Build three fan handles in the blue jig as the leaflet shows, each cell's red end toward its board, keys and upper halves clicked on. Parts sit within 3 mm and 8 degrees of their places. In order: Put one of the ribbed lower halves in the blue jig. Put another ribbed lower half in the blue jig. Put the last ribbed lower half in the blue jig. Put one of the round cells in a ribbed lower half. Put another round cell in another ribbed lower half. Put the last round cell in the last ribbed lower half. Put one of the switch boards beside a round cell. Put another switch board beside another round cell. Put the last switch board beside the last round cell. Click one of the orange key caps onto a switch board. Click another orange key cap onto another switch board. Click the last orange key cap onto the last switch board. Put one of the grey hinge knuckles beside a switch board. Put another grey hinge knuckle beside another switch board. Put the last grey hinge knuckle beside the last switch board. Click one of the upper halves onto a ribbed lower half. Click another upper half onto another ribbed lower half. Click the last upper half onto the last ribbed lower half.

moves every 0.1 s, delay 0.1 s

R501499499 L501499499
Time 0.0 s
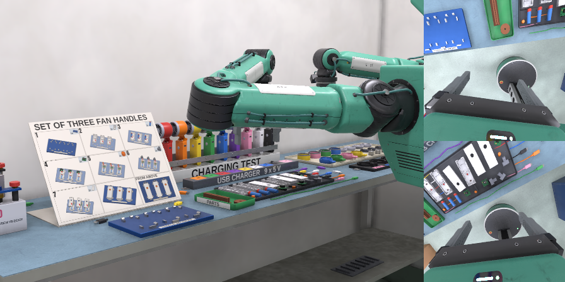C509 R588561727500600500591500542110e678520747 L526562648499600501590500543110e496528562

B504499504
B514497515
R501500501 B527494529
L500500503 B540492542
B548490551
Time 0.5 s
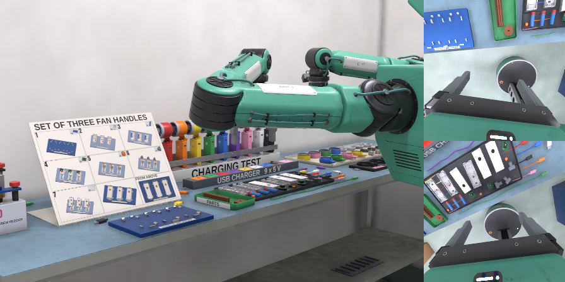C509 R577561731500600500587500549110e664520759 L521562647499600501587500550110e498527560

B553490556
B552490556
B548491552
B540492544
B529494532
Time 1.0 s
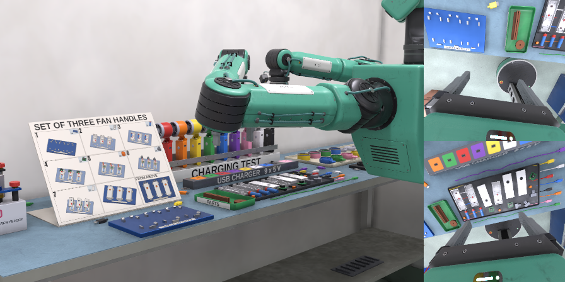C509 R547561740501600500576499565110e627520783 L508562647499600500576500566110e503528556

B515496517
hold
hold
hold
hold
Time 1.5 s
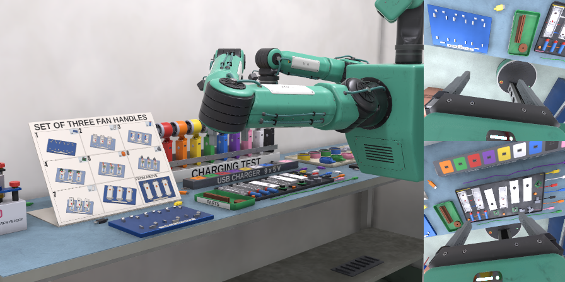C509 R543561740500600500574500567110e622519786 L507562646499600501574500568110e504528555

hold
hold
hold
L502499500500500500460
R501498500 L502499501500500500460
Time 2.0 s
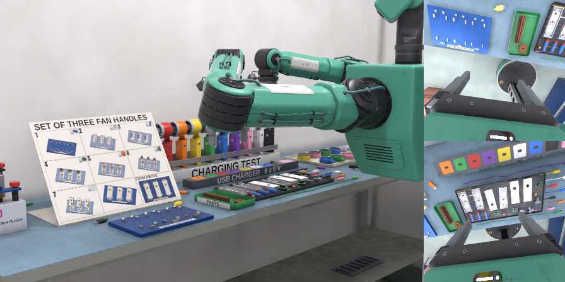C509 R543561740500600500574500567110e622520786 L506562646499600500574500568110e503528556

R501497500 L502499504500500500460
R501495500 L504499509500500500460
R502492500 L506499516500500500476
R502489500 L508499524
R502487500 L509499530
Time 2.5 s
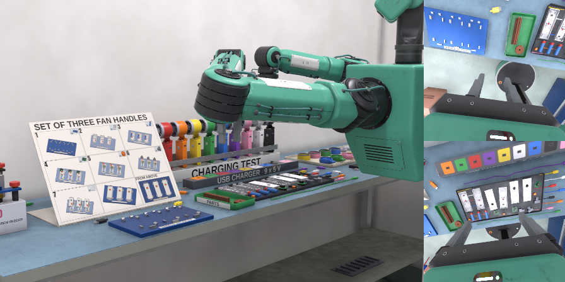C509 R542558740500600500574500567110e622518786 L508562653500600500574500568046e500520562

R502485500 L510499533
R501482500 L510499534
R501480500 L510498535e490469538
R502479500e501482496 L510498535e492469540
R502478500e503475495 L510499535
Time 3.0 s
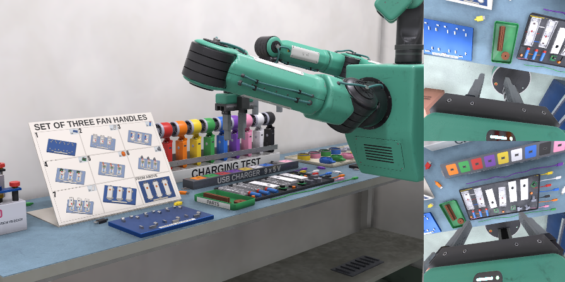C509 R542549740500600500574500567110e622512785 L512562672500600500574500568046e494504581

R502476500e502477494 L511499534
R501475499e500483494 L511499534
R501475499e500480493 L510500535
R501474500e503475492 L510505536
R502474500e502478492 L510511535
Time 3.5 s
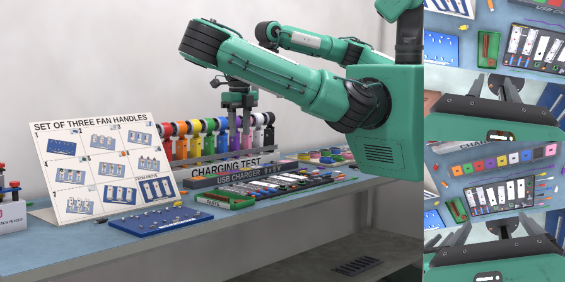C509 R542536740500600500574500567110e623499781 L517563691500600500574500568046e491494602

R502474500e500484493 L510521535
R501474500e501482492 L510530535
R501475500e503478490 L510538535
R502476500e502481491 L510541534
R502477500 L510541534
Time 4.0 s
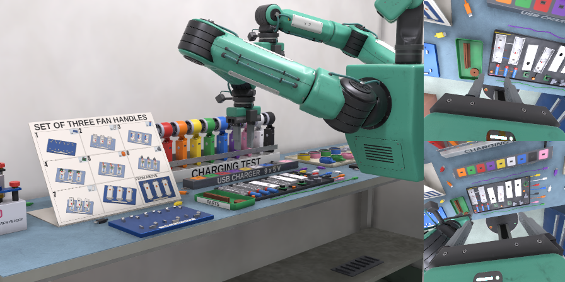C509 R542523740500600500574500567110e625489777 L521580710500600500574500568046e490496627

R502478500 L510540534
R501480500e501486491 L510539532
R501482499e503481489 L509537530
R502483499e502485491 L507531524
R502486499 L505525518
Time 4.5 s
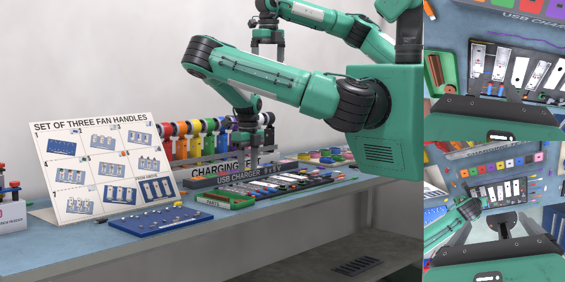C509 R542513740500600500574500567110e626481773 L525600726500600500574500567046e491505649

R501489500 L503518512
R501491500 L502512507
R502493499 L501506503e503502508
R502495499 L501502500e503500506
Le501501502
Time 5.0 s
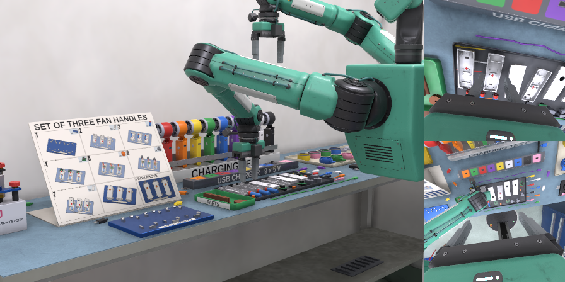C509 R543509740500600500574500567110e626479771 L526606730500600500574500567046e493508655

hold
hold
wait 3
R502499499 L502498499
R503499499
hold
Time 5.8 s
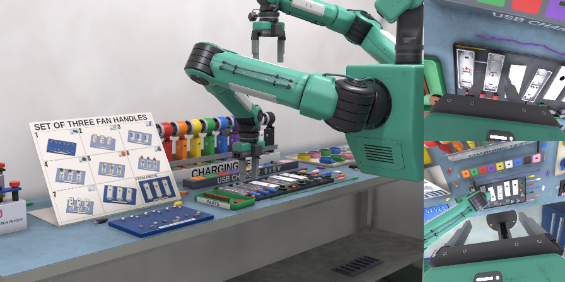C509 R543509740500600500574500567110e626479771 L526606730500600501574500567046e493508654

hold
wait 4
L500499499
L499499499500500501500
L498499499
L499500499
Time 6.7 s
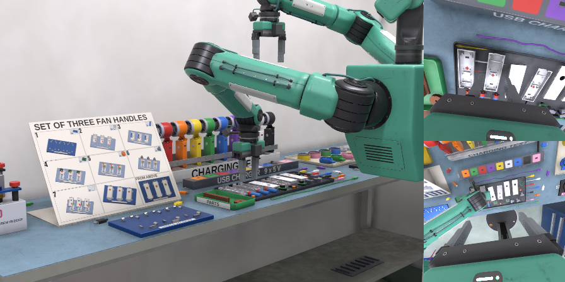C509 R543509740500600500574500567110e626479771 L526606730499600501574500567046e492508654

L500503499
L501507499
L501509499
L501509500
L501508500
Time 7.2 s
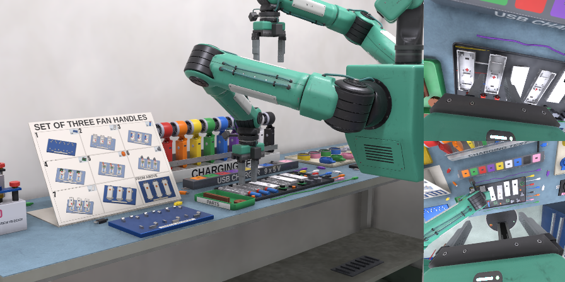C509 R543509740500600500574500567110e626479771 L525609729499600501574500567046e492510655

L501507499
L501505499
L501502500
L501500500
hold
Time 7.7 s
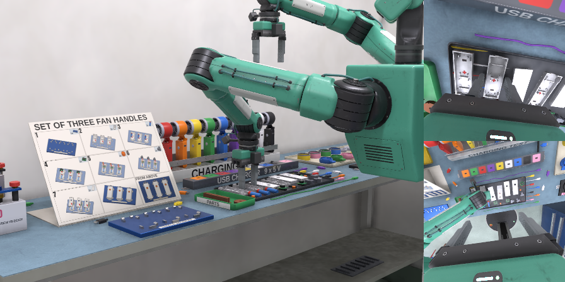C509 R543509740500600500574500567110e626479771 L525612729499600501574500567046e492512655

hold
L501499500500499500488
hold
hold
hold
L501499499500500500496
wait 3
L500496500
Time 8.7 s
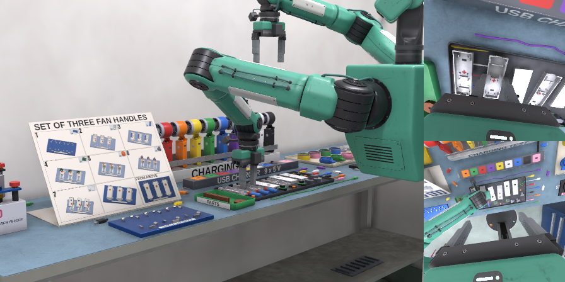C509 R543509740500600500574500567110e626479771 L525612729500600500573500568037e492512655

L500491500
L501485500
L501481498
L498481494e499489491
L493482489
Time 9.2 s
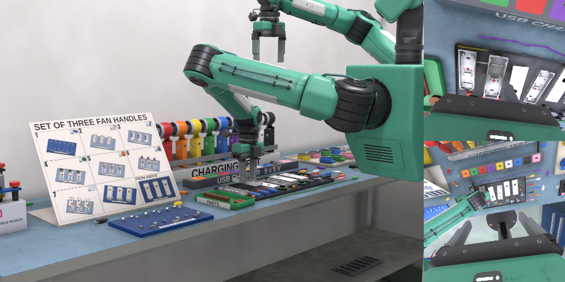C509 R543509740500600500574500567110e626479771 L525605728500600501573500568037e492508652

L486487480
R501499499 L479492470
L473496463
L471498459e486512451
L470499457e488515448
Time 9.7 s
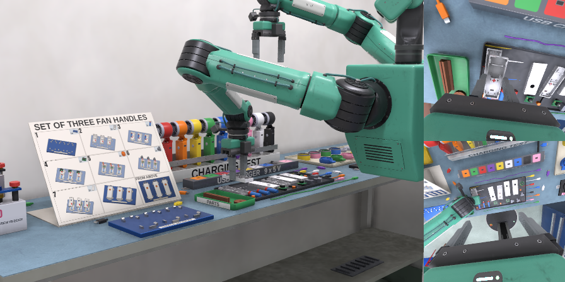C509 R543509740500600500574500567110e626479771 L513601712500600501573500568037e486508632

L469499457e491514445
L469499457e494519445
L469499457e498518446
L469499457
L469498457
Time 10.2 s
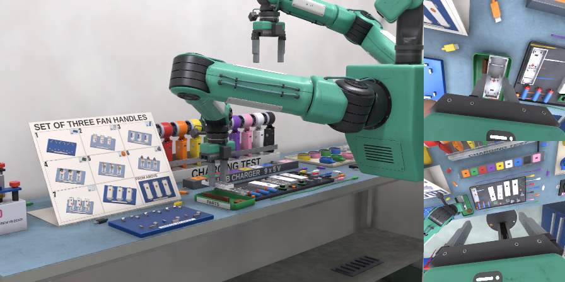C509 R543509740500600500574500567110e626479771 L494601687500600501573500568037e485516601

L469499458e507520451
L469499457
L469499457
L469498458
L469498458
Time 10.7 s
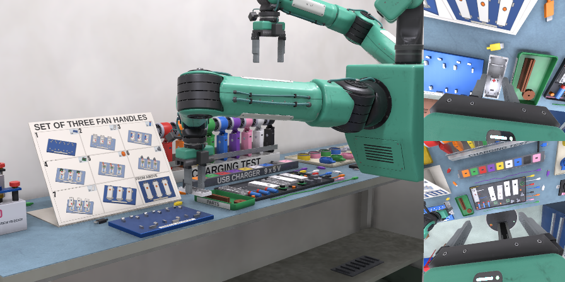C509 R543509740500600500574500567110e626479771 L477601663499600501573500568037e491525576

L469499457
L469499457
L469499457
L469498458
L470499458
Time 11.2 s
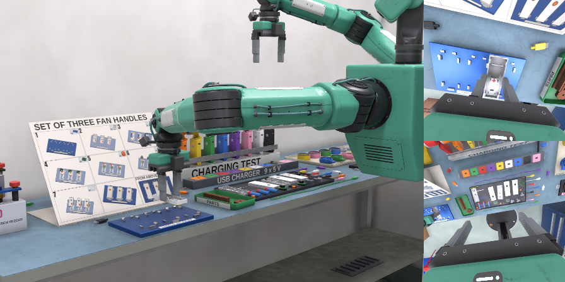C509 R543509740500600500574500567110e626479772 L462601642500600500573500568037e501532558

L471500461
L474501464
L479504470
L484507477
L490507485
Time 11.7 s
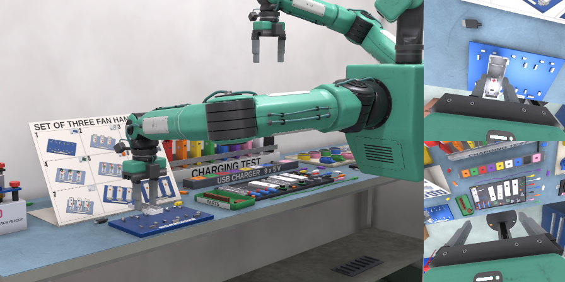C509 R543509740500600500574500567110e626479772 L449604624500600500573500568037e506535552

L494505491
L498503496
hold
hold
hold
L501499500
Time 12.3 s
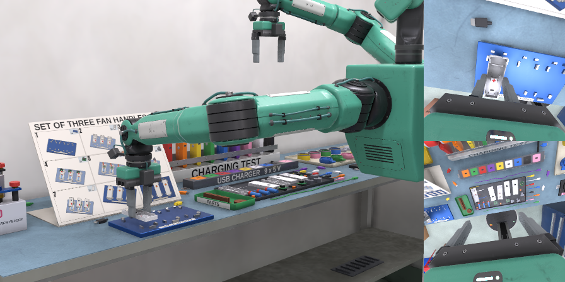C509 R543509740500600500574500567110e627479772 L448606622499600500573501568037e507535551

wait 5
L502502500
L502506499
L501508499
L501507500
L501505500
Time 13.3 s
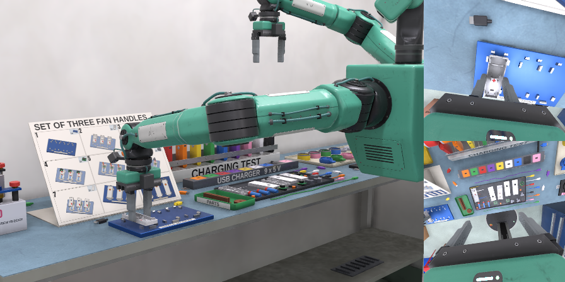C509 R543509740500600500574500567110e627479772 L448609622499600500573500568037e506535552

L501503499
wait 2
L501499500
hold
L502499500500500501510
L502499500500500501509
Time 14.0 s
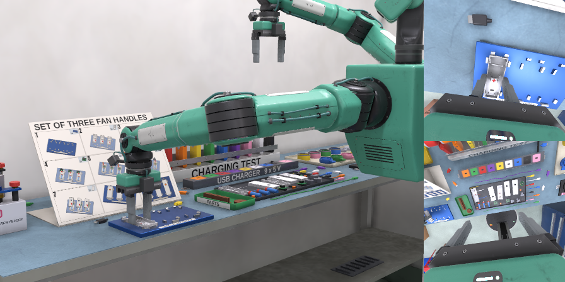C509 R543509740500600500574500567110e627479772 L448610622499600500573501568039e506535552

hold
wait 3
L501495500
L501491500
L501487500
L502485501
